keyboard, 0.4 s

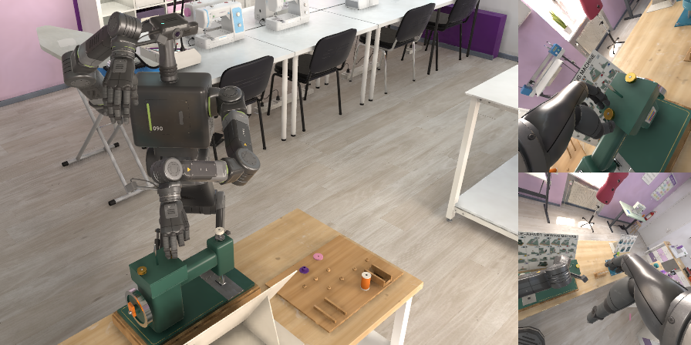R -354 613 1325, 0 100 0, -6 0 -100, 96, tips 15 -12 123, 21 106 124, 4 106 125, -13 107 122, -28 104 102. L -258 979 1184, 0 100 0, -22 0 98, 32, tips 15 -23 125, 24 -70 126, 7 -71 125, -10 -40 66, -21 -39 60. Base. Camera 1280, 0 52 85, 100 1 0

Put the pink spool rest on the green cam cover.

L> r9
